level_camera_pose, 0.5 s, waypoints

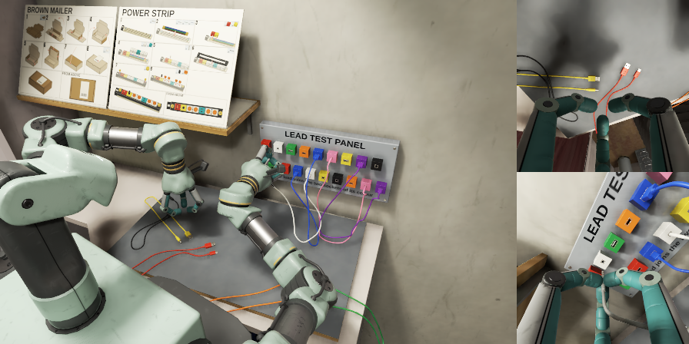R 6 550 890, 40 2 92, -1 100 -2, 2, tips 0 -9 132, 8 5 132, -8 5 132. L -253 659 789, 0 100 0, 95 0 -32, 19, tips 0 17 132, 15 -9 132, -15 -9 132. Base. Camera 799, -3 56 83, 100 6 0
R501637472540502592499600498002t500500500i500500500m500500500 L437665447500600500595500468019t500500500i500500500m500500500 B500500500

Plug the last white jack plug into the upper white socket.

R502637473540502592499600498000t500508494i486492487m514492488 L437665447501600500595500468018
